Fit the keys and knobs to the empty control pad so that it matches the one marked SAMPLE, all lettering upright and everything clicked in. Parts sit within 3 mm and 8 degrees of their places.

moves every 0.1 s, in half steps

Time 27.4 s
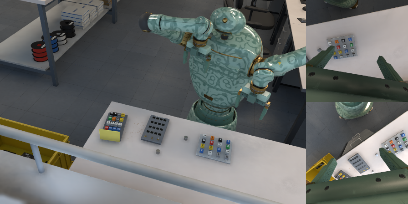C540 R568695550500600499577500436110e506657585 L624713489500600499577500436110e691636509

hold
B501498500
B503494500
R498500501 B507488500
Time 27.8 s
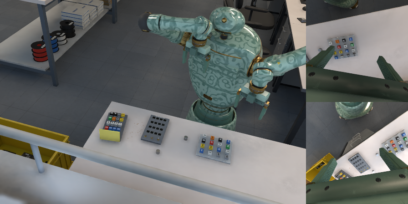C540 R566695550500600499577500436110e505657586 L623713490500600499577500436110e690636510

B510482500
L498498501 B513477500
B516472499
R501498502 B519467499
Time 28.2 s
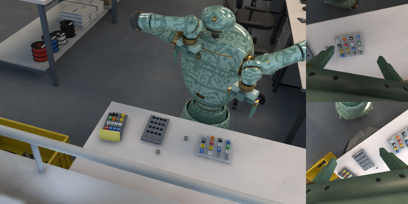C540 R554695552500600499577500436110e494657588 L610713492500600499577500436110e679636512

B521463500
B523460500
B524458500
B525457500
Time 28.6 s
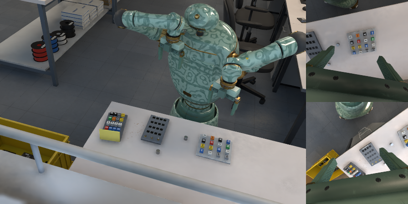C540 R537695555500600499577500436110e475657591 L593713495500600499577500436110e660636515

B524457499
B524456499
B524457500
B523460500
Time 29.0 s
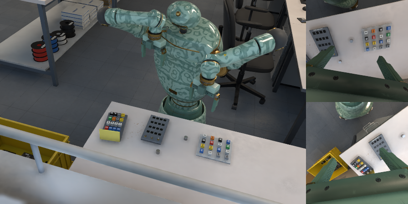C540 R513695560500600499577499436110e454657595 L569713499500600499577500436110e639636519

L500500500 B521463499
B519466499
B517470500
B514476500
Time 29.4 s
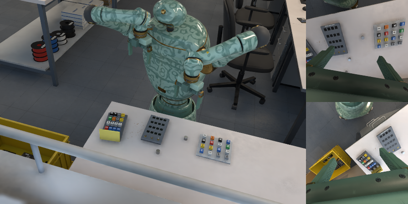C540 R497695563500600499577499436110e437657598 L553713502500600499577500436110e622636522

B511481500
B508487500
B504493500
hold
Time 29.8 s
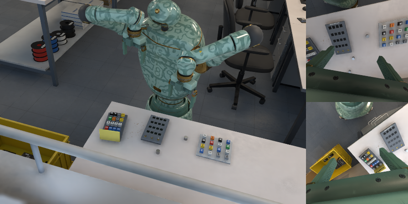C540 R491695564500600499577499436110e431657600 L548713503500600499577500436110e615636523

hold
hold
hold
R501498502 L501498502
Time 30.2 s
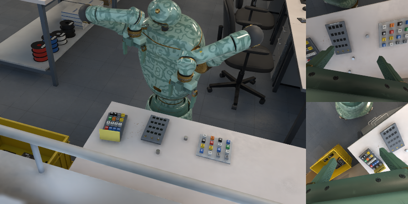C540 R492695564500600499577500436110e431657600 L548713503500600499577500436110e615636523

R504488503e505480511 L503488501e497480512
R504470503498500501500e511454523 L504470503498500501500e493456521
R503454505e515438531 L502452504e492440524
R503446505e517436530 L502444504e493438521
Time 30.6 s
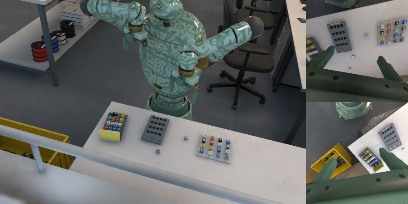C540 R492688564499600499577500436110e433648604 L548706504500600499577499436110e614628527

R501448502e515440526 L500448500e493444517
R497454499e513446523 L499456498e494450512
R497462499e511454519 L499462498e492454506
R497474499e507462514 L499474498e490458498
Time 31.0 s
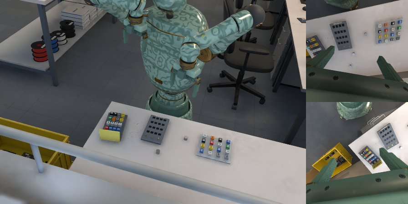C540 R492679564500600499577499436110e436636609 L548696503500600499577500436110e612617529

R498490496502500499500e503480507 L499490498500500500500e491476495
Le496492497
R499502498500500500500
hold
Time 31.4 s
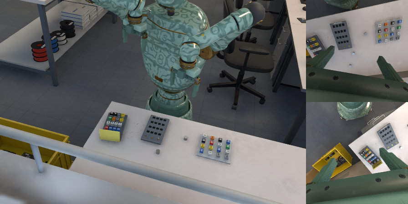C540 R492679563500600500577500436110e436634609 L548696503500600499577500436110e611614529

hold
R477506516500506500500 L511496499500528500460e533534473
R449516527500514500500 L524496495502558499460e564572449
R425520538500520500500 L536504492502582499460e571588450
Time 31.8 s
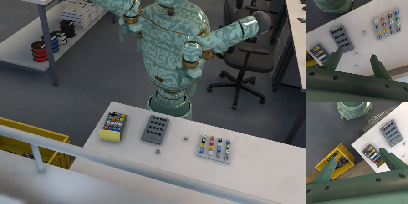C540 R484681567500600499572499431110e432635614 L552696502499600500556500417062e618621523

R412520547500524500500 L543514488500598500460e565588460
R403520552500526500500 L547528486500608500465e560596464
R401518552501528502500 L548542488502610499500e554608465
R403518552503528501500 L548562485502610499500e550624469
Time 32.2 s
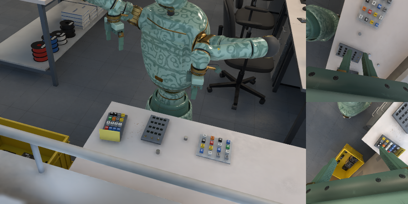C540 R464685578500600499557499418110e422642633 L562703499499600500482500402026e631643515

R402518550501526502500 L548576485500610500500
R401516552501526502500 L547590486500610500500
R401514552501526502500 L545602487500612500500e521712501
R402514550501526502500 L544616485498612501500e510712531
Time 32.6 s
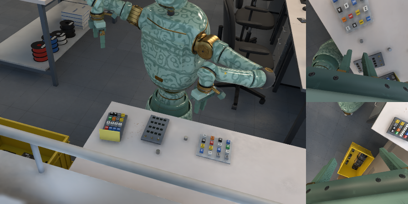C540 R442689588500600499541499409110e418649654 L571724495499600501416500445026e639680512

R402514550503528501500 L545626483498608501500e508672558
R401512552501528502500 L544624485497602499500e505632571
R401510552501526502500 L538616486496592500500e499606572
R400508551501526502500 L530590488496570500500e496578560
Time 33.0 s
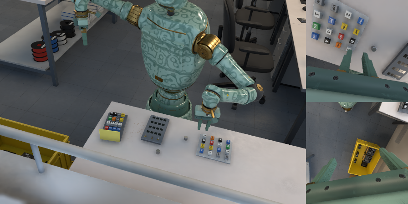C540 R421692599501600499522499402110e419656668 L581750492500600501401500512026e640712526

R402508550501526502500 L521562492497548499500e495548540
R405506548502526504500 L511530495499526498500e498520519
R414504544502524504500 L504510500e501504506
R435502531501518502500
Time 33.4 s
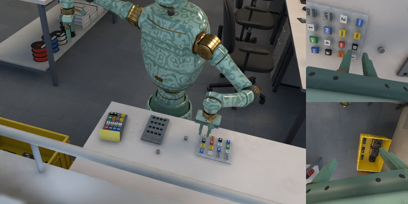C540 R402693609500600499504499400110e421660676 L583756492501600501404501528026e639718532

R457500521501512502500
R477500511
L500498500
hold
hold
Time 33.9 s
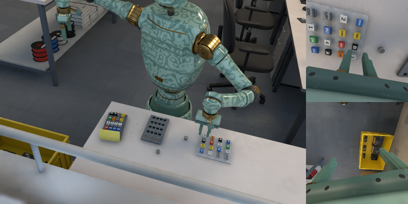C540 R398693611499600499500499400110e421660676 L583756492501600501404501528026e639718532

hold
hold
hold
R500496500
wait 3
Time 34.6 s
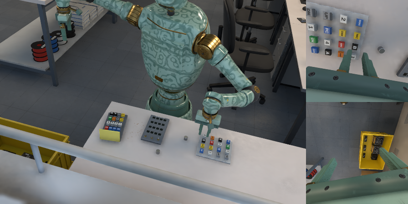C540 R398693610499600499500499400110e421660676 L583756492501600501404501528026e639718532

L506526495498496501500
L512550492499492503500
L508548494
L503532496
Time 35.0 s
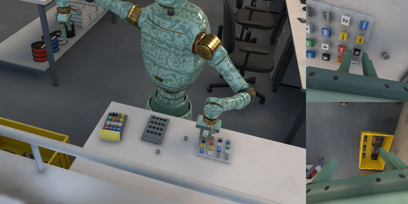C540 R398693610499600499500499400110e421660676 L585764491500600501403500524026e636725537

R501500502 L500520500
L500512500
L500506500
hold
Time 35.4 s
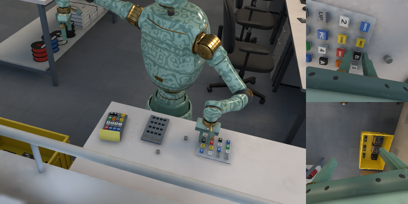C540 R398693611499600499500499400110e421660676 L585767491500600501403500524026e635728539

hold
L501500502500500500473
hold
hold
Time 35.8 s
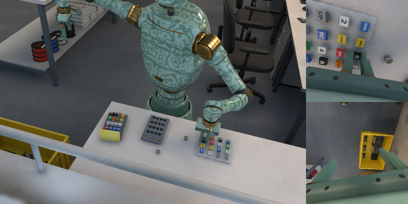C540 R398693611499600499500499400110e421660676 L585767491500600501403500524017e635728539

hold
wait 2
L500488500e503496496
L501476502e508486489
L501464502
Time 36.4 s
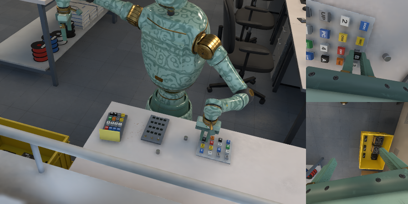C540 R398693610499600499500499400110e421660676 L585764491500600501403500524017e636727538

L498460505500498500500
L478468519502482499500
L454480533502464499500
L430484549502448499500e492462446
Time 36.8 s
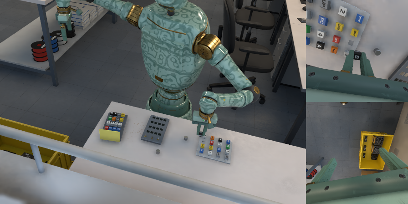C540 R398693611499600499500499400110e421660676 L578757495501600500400501506017e639718531

L416484561502436499500e477464434
L412486565502428499500e459472429
L410488566500426500500e441494433
L408492567501428502500e420516441
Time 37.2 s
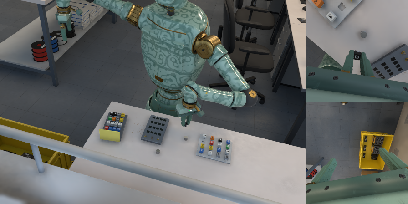C540 R398693611499600499500499400110e421660676 L558755509501600499410501456017e630712516

L407498565501428502500e404528449
L405502561500428500500e391528455
L403504562500430500500e383526461
L409506560500434500500e386520471
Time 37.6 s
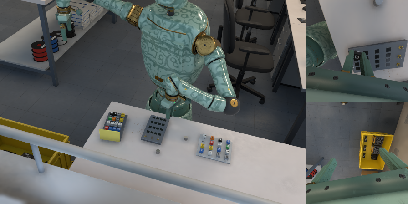C540 R398693610499600499500499400110e421660676 L537755522500600500443500417017e608718506

L417508553500440500500e396516482
L435506540500454500500
L456504528499468503500
L476502514499484503500
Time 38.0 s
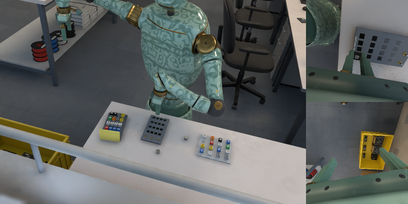C540 R398693610499600499500499400110e421660676 L525757529500600499469500405017e591720503

hold
hold
hold
L486498498500496500500
L472498493500494500500
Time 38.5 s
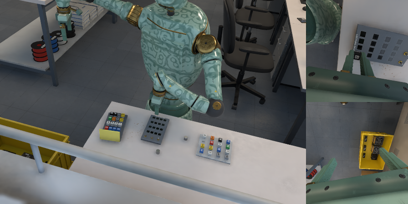C540 R398693611499600499500499400110e421660676 L523757530500600500473500404017e588720503

L478500495
hold
hold
hold
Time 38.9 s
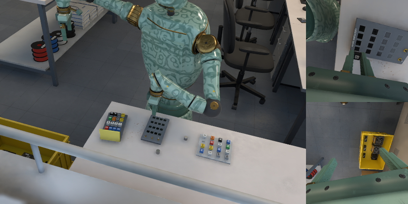C540 R398693610499600499500499400110e421660676 L520757529500600500474500403017e586720503

L502504499
L502510499
L503514501
L501518502
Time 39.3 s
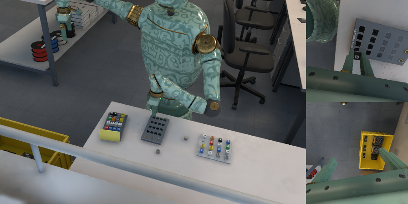C540 R398693610499600499500499400110e421660676 L520758529500600500474500403017e587722504

L498520501
L500518500e505520515
L501516502
L503516501
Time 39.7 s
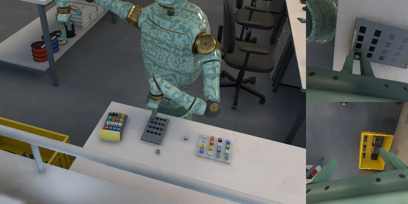C540 R398693610499600499500499400110e421660676 L520763529500600500474500403017e588725507

L502516499
L502518499
L502520499500500500500
hold
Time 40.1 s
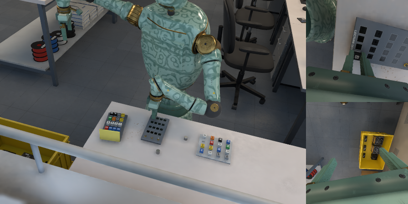C540 R398693611499600499500499400110e421660676 L521764529499600499474499403017e589726508

hold
L502508499
L500500500499500498510
L500498500
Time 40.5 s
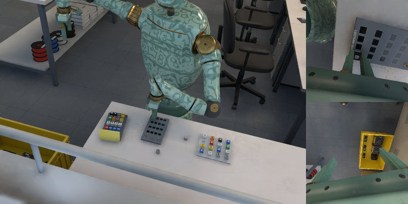C540 R398693611499600499500499400110e421660676 L521764529500600499474499404018e588726507

hold
hold
hold
L500490500
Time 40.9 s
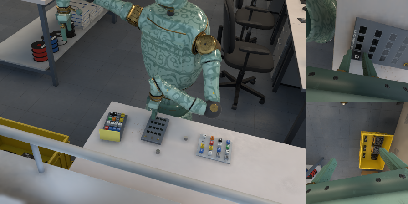C540 R398693611499600499500499400110e421660676 L520764529500600499474499404027e588726507

L500482500
L503474501
L508468498502502499500
L531474490502514499500e527484491
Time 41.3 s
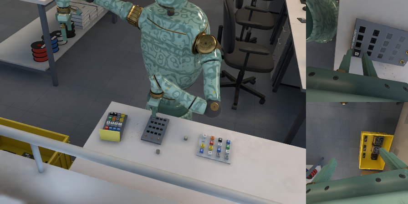C540 R398693611499600499500499400110e421660676 L521759529500600499473499404027e587722504

L558484478500530500500e563492503
L588486466500546500500e601488511
L607486459502556499500e627476519
L614488456502560499500e636466530
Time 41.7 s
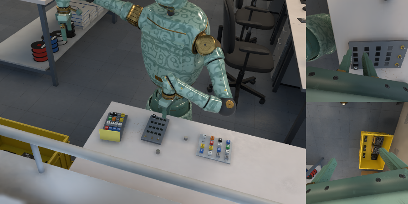C540 R398693610499600499500499400110e421660676 L538756522500600500445500416027e607718506

L614492456500560500500e635456541
L601494460500554500500e618446543
L587498464500548500500e602428535
L578500469500542500500e584416531
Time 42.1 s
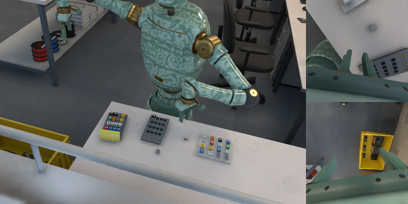C540 R398693611499600499500499400110e421660676 L561754513500600500417500444027e633707515

L568502471500540500500e566436535
L558502472498538501500e552490553
L556504473498534501500e539532568
L569506469498538501500e535550585
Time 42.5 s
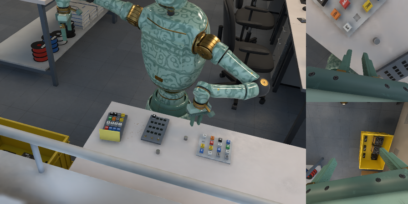C540 R398693611499600499500499400110e421660676 L575755507500600500405500469027e644702526

L591510458498550501500e530556599
L605514451497556499500e519560600
L605516451495556498500e505552584
L590514461497548499500e497544562
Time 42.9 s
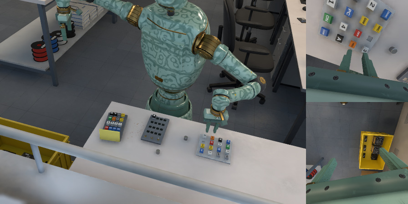C540 R398693611499600499500499400110e421660676 L597757498500600499400500506027e649714546

L567512472499534498500
L540508483499520498500
L516504492499510498500
L504502498
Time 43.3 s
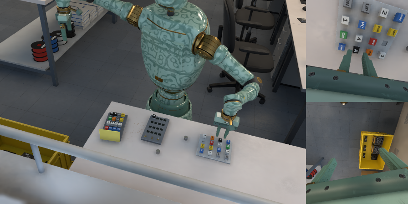C540 R398693610499600499500499400110e421660676 L607759494500600500403500523027e648718551

hold
hold
L502512499
L505524497498498501500
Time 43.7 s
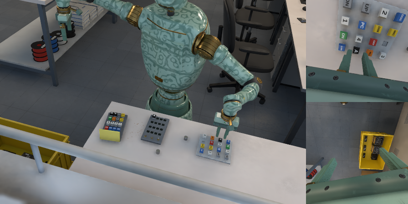C540 R398693611499600499500499400110e421660676 L607760494501600500403501524027e647719551

L504530498
L502528499
L500520500
L501512502
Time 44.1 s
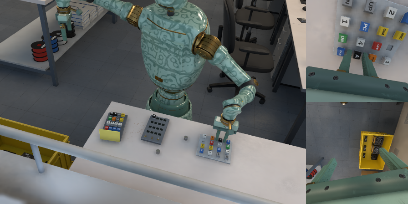C540 R398693610499600499500499400110e421660676 L608766494500600500403501523027e645723553

L500504500
L500502500
hold
L501500502500500500473
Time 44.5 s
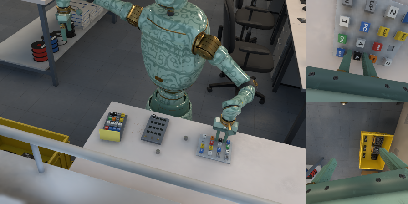C540 R398693610499600499500499400110e421660676 L608767494501600500403501523027e644724554

hold
hold
hold
L500498500
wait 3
L501490502
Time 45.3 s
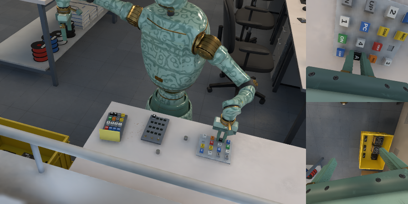C540 R398693610499600499500499400110e421660676 L608767494501600500403501523017e644724554

L501478502e506488495
L501464502e512476488
L495458504502498499500e520466481
L472468516502486499500
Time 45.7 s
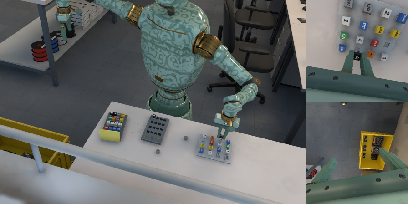C540 R398693611499600499500499400110e421660676 L607760494501600499403501523017e647719552

L445482529503470501500
L419486539503454501500
L401484548503444501500e499450425
L392486552503440501500e484446403
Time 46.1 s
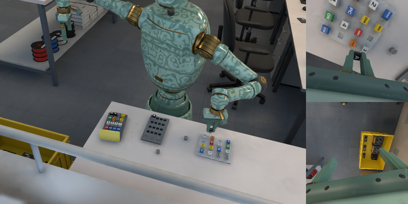C540 R398693611499600499500499400110e421660676 L591756501501600499400501492017e649710540

L396488551503440501500e468436389
L416490543503450501500e462434398
L440492531503460501500e462456425
L448496525503466501500e460496448
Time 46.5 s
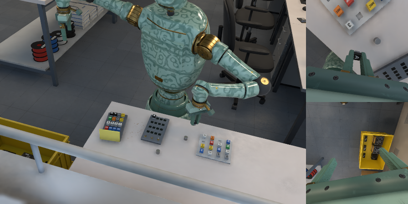C540 R398693610499600499500499400110e421660676 L572754509501600499408501460017e642697519

L443498525501466502500e449538463
L427498529500458500500
L415498535500452500500
L403500538500448500500
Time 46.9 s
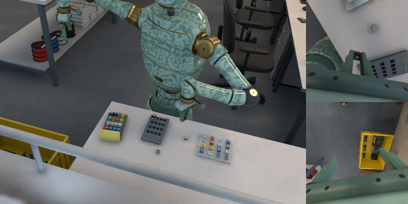C540 R398693610499600499500499400110e421660676 L555754516501600500426500432017e627709511

L396506542500442500500
L396508542497442499500
L402508541498446501500
L421506534501456502500e406518490
